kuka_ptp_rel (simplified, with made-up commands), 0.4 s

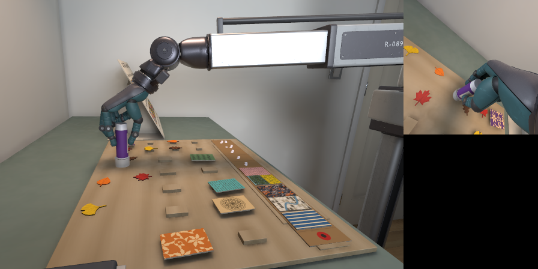R joints 17 84 252 10 -50 -13, 855 -204 934, -2 4 -100, 99 -13 -2, 22, tips 15 26 122, 24 63 123, 6 63 123, -8 29 64, -17 31 56. Torso joints 706. Base. Camera 880 365 1100, -37 -89 -26, -93 36 5

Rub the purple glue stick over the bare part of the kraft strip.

PTP_REL {A1 0.03, A2 0.57, A3 -0.5, A4 -0.06, A5 -0.57, A6 0.09}
GRIP(38.7)
SET_thumb({thumb_x -0.3, thumb_y -8.6, thumb_z 0.2})
SET_index({index_x 0.0, index_y 11.0, index_z 0.1})
SET_middle({middle_x 0.0, middle_y 12.8, middle_z 0.2})
SET_ring({ring_x 0.4, ring_y 0.4, ring_z 4.9})
SET_little({little_x -0.6, little_y 0.0, little_z 3.2})
